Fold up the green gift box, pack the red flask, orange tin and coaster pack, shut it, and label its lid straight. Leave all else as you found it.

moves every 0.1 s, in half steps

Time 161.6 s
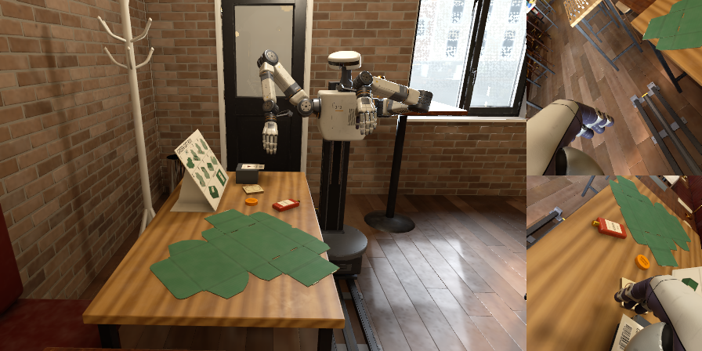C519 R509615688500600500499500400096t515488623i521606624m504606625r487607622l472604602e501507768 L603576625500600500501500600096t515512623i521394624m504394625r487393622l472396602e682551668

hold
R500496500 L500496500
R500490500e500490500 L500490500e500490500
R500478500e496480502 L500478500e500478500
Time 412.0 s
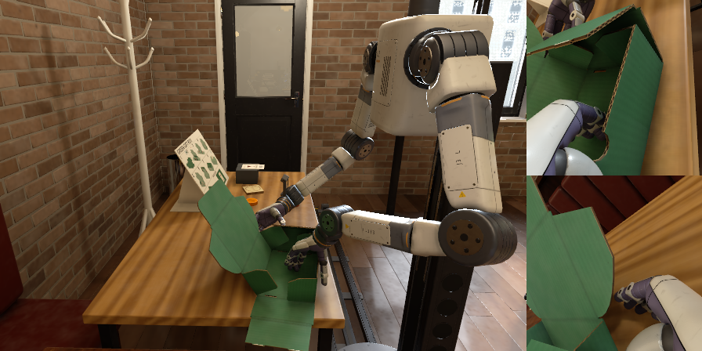C519 R501638509504519402401516499096t515492623i521606624m504606625r487607622l473601604e586580574 L533649463498599488558491419094t516508623i521394624m504405626r488394622l471396602e592575385

Lm500476499
Lm500475498
Lm500474498
Lm500473497
Lm500473497
Rt501500500 Lm500472496
Lm500471496
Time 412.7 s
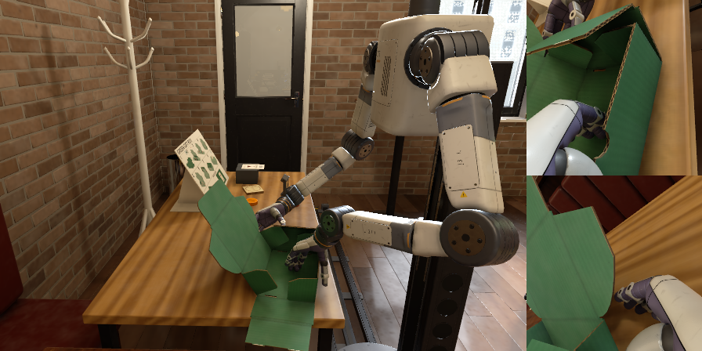C519 R501638509504519402401516499096t515492623i521606624m504606625r487607622l473602604e587580574 L533649463498599488558491419095t515508623i521394624m504402625r488394622l471396602e592575385

Lm500471495
Lm500470495
Lm500470494
Lm500470494
Lm500470494
L500534497
Lm500469494
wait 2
R499504494498494499500t501503501i500497501m500496500r501496500l499500500 L502536501490498487500
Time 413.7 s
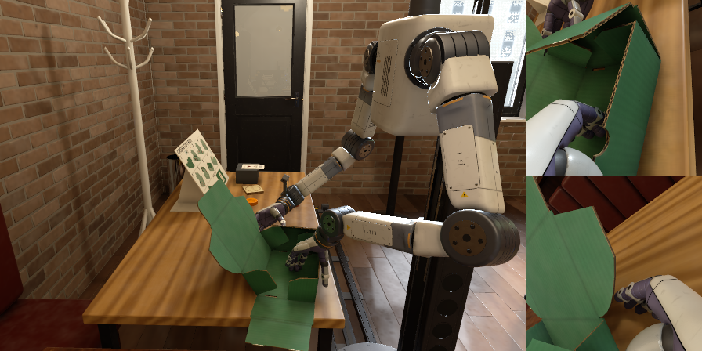C519 R501638509505519402401516498096t515492623i521606624m504606625r487607622l473602603e587580574 L533649462499599488558491419096t515508623i521394624m504400624r488394622l471396602e592575385

R503504490498488496500t501505502i500495501m500495500r501495500l499499501 L502538504490494487500i500501500m500469493
R504504485498484496500r500495500 L502542507488494489500m500468493
R502504487498484496500t500503502i500495500m500495500r500496500l500498501 L505542506488494489500
R507504488497486500500t500501501r500497500 L504542501m501494499
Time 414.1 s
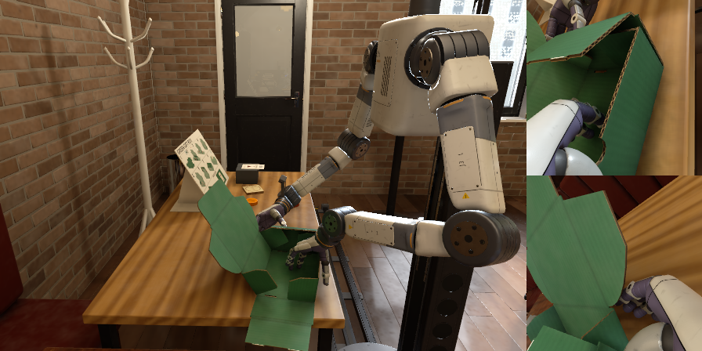C519 R504638506516517403402517487087t516497625i521599625m504600625r488600622l472600605e583580574 L534650465499599490562493422096t515508623i518395624m504370618r488394622l471396602e594576387

R510502490499490504500t499502500i500496500m500495500r500496500l500497501 Li503499500m500517506
R514500491499492512500t500506500i500497501m500499500r500496500l500498501 Lt501500500m500521507
R518500493500494517500t500517501i500491502m500497500r500495500l500497502 Li504503501m500516504
R516500495500496520500t501528499i499485502m500494500 Li504503501m500517504
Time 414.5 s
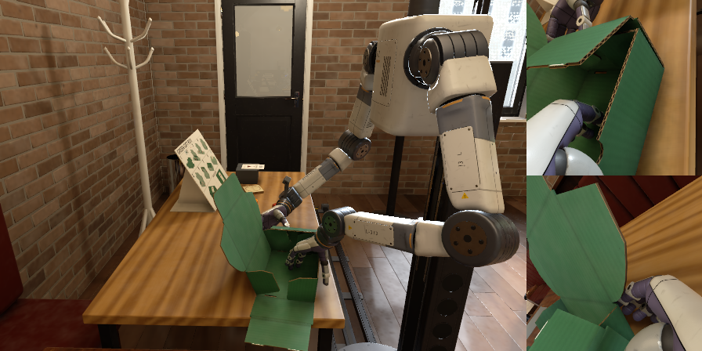C519 R508638504520519404402507481073t515507626i521594626m504596625r488595622l472596606e584581573 L534650465499600491562494422096t516509623i519393623m504382622r488394622l471396602e594576387

R518498496502496521500t501530498i499484501m500493500 Li505504502m500518505
R518498496502498521500t501523497i499486500m500491500r500498500l500499500 Li505507503m500519505
R518498493500498520500t502519494i500481497m500484499r500487500l500489502 Li505507503m500520505
R515500494499498512500t501507497i500486497r500482500l500485501e511500498 Lm499520505
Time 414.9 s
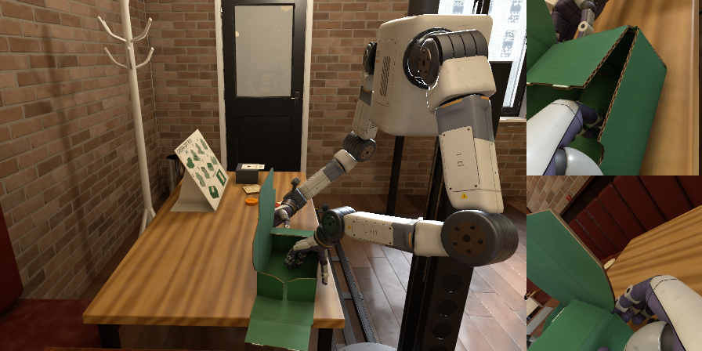C519 R512637504518522404402493480034t516533623i520583626m504582625r488587622l473585610e588582572 L533650466498600491562494422096t516508623i520397625m505389623r488394622l471396602e594577387

R511502488t500499499i501488498r500483500l500487500 Lt499499500i504505501m499518504
R509500482t500493501i501490499m500496500 Lm499517504
R508500476t500491501i501492499r500498499 Li504502500m499515504
R508500469t500490502i501493499m500498500r500498499
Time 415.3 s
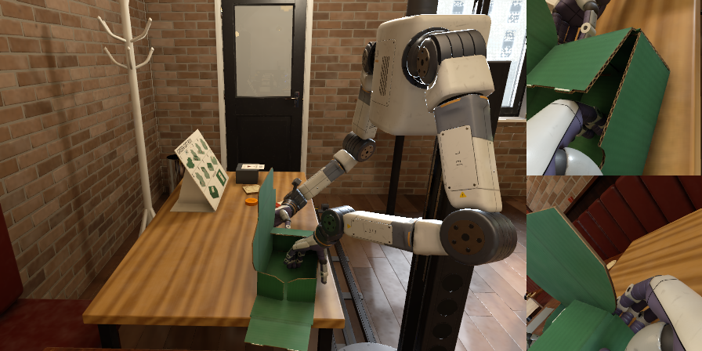C519 R512637503518522404402492480036t515529622i520581625m503579625r487577622l473576609e588581572 L533649466498600491562494422094t516508623i521400625m504397625r488394622l471396602e594576387

R506500462t500490502i501495500m501499500 Li504504501m499510504
R504500458t500491502i501496500r500499500 Lt499500500i503504502m499509504
R502500457 Li503504502m500506504
Rt502495501i501497500m500500501 Li502502501m501503503
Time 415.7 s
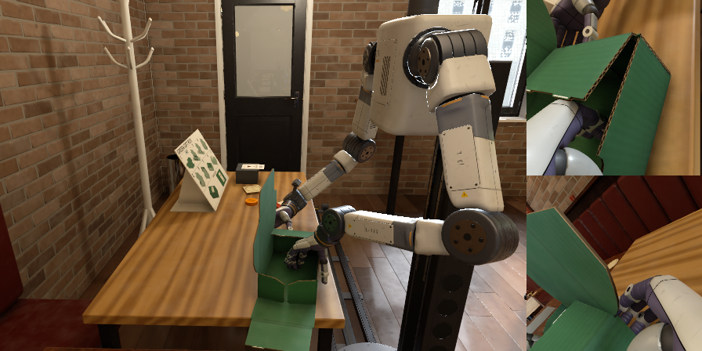C519 R512637500519523404402492479045t512520623i520580625m504579625r487576621l473576609e588582570 L533649466497599490562494422090t516508623i522403627m502403626r488394622l471396602e595576387

Li502499499m502500503
Rm500501500 Li502497499m502498503
Rt503497501 Li502495498m503496503
Ri500498500 Li501492497m503494502
Li501491497m504492502
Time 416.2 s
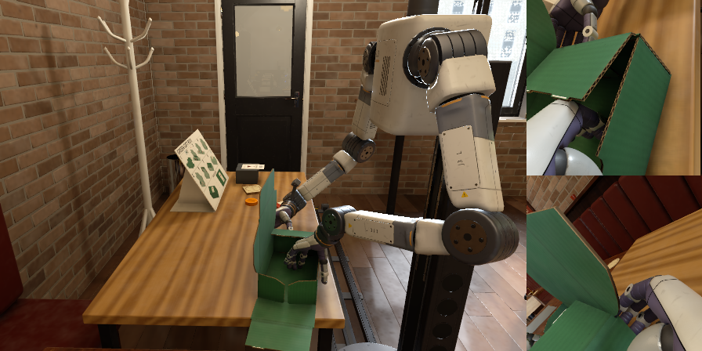C519 R512637500519523404403492479048t512517623i521580625m504580625r487576621l473576609e587582570 L533649466497599490562494422090t516508623i523403627m502402626r488394622l471396602e595576387

Li500490496m504490502
Li500489496m504489502
Li500488496m505488502
Li500489496m505486502
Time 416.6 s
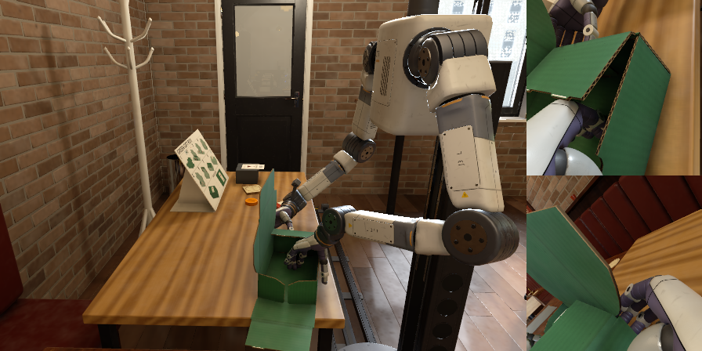C519 R512636500519523404403492479051t512515624i521581625m504580625r487576621l473576609e587582570 L533649465497599489563493422094t515508623i522396625m503401625r488394622l471396602e595576387

Li499493497m505485501
Li499501501m505483501
Li499504502m506482500
Lm506482500
